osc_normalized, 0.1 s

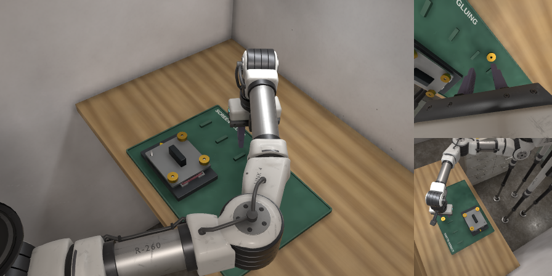R 778 227 84, 0 0 -100, 94 -33 0, 35. Base. Camera 399 -345 819, 29 62 -73, 91 -41 1

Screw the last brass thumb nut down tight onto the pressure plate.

[0.041, -0.008, -0.059, -0.001, 0.001, 0.154, 0.36, 0.000, 0.000, 0.000]
